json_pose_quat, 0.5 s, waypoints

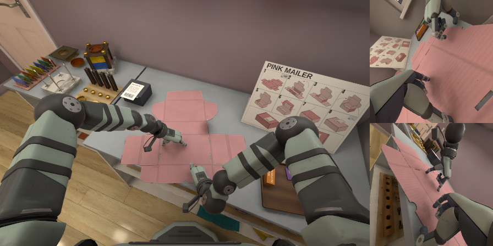R 351 -38 8, 18 5 -98, 95 26 19, 32, tips 13 9 91, 13 69 91, 5 37 62, -9 34 55. L 503 49 10, 11 2 -99, -1 100 2, 61, tips 13 11 102, 13 -90 103, 5 -36 62, -8 -34 55. Base. Head 0 54. Camera 120 1 713, 58 0 -81, 0 -100 0
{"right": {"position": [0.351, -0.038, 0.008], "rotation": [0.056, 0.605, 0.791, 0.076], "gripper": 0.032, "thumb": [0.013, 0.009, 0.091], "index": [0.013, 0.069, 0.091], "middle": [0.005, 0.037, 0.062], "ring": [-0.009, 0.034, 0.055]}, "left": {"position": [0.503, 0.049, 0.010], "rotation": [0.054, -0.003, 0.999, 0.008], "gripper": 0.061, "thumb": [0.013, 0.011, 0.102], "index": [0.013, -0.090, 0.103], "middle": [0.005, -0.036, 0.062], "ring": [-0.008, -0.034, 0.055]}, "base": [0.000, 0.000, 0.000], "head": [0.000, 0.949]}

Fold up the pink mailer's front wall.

{"right": {"position": [0.354, -0.038, 0.004], "rotation": [0.055, 0.605, 0.791, 0.075], "gripper": 0.033, "index": [0.013, 0.069, 0.092], "middle": [0.005, 0.036, 0.063]}, "left": {"position": [0.502, 0.050, -0.007], "rotation": [0.049, -0.002, 0.999, 0.011], "gripper": 0.047, "thumb": [0.012, 0.005, 0.103], "index": [0.014, -0.092, 0.101], "middle": [0.005, -0.036, 0.063]}, "head": [-0.012, 0.947]}
